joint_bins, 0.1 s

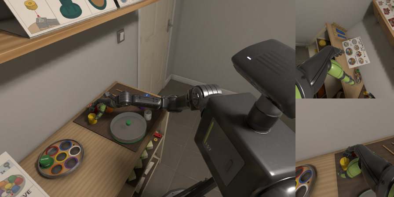R joints 1 42 10 105 15 -60 91, 524 -485 94, 67 23 -70, 34 -94 2, 54, tips 15 12 125, 24 81 125, 6 82 125, -10 40 66, -22 39 59. L joints -1 28 45 134 79 -79 81, 393 305 299, 45 -89 -9, -84 -45 30, 96, tips 15 12 123, 21 -106 124, 4 -106 125, -13 -107 122, -28 -104 102. Torso joints 472. Base. Camera 404 241 795, -19 -74 -64, -98 21 4

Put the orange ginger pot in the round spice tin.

113 129 142 131 132 134 129 144 128 128 128 128 128 128 128 128 128 128 128 128 128 128 128 128 127 128 128 128 128 127 255 128 128 128 128 128 128 128 128 128 128 128 128 128 128 128 129 128 128 128
